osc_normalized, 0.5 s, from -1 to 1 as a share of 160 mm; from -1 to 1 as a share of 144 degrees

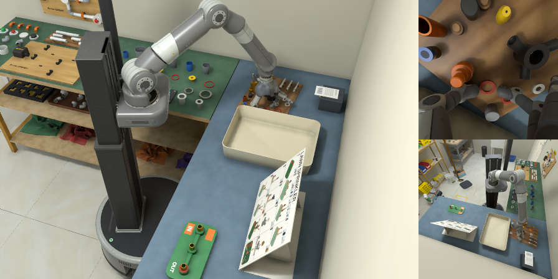R 633 234 16, 11 -5 -99, 92 37 9, 33, tips 0 -29 158, 30 125 157, 0 27 161, -30 124 157. Base. Camera 337 -1371 1413, 0 70 -71, 100 -1 0

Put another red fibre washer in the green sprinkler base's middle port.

[-0.002, 0.000, -0.014, -0.004, 0.000, 0.003, 0.70, 0.000, 0.028, -0.001, 0.000, 0.000, 0.000, 0.000, -0.032, 0.001, 0.000, 0.000, 0.000, 0.000, 0.000, 0.000]
